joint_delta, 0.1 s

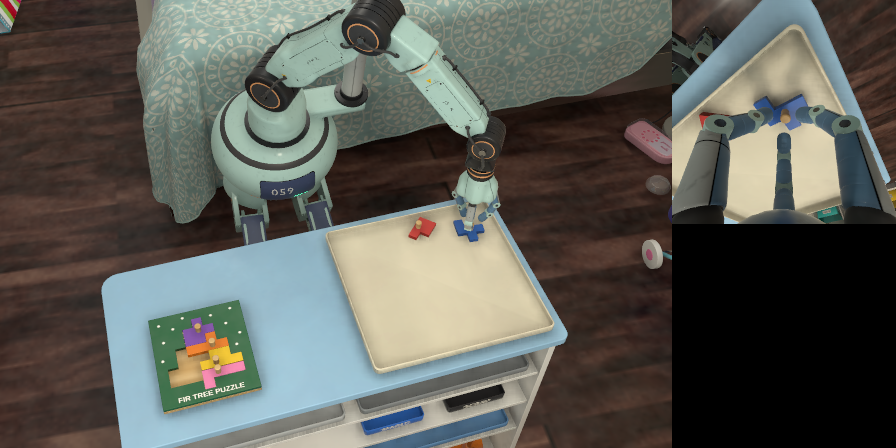R joints -47 30 100 -13 42 32, 329 377 51, 1 1 -100, 91 43 1, 31, tips 0 -23 146, 21 12 146, -20 12 147. Torso joints 117. Base. Camera 1436 -276 1453, -63 18 -75, 27 96 1

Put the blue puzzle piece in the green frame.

R504516491502497501492t500504500i496498500m504498500 B500500500
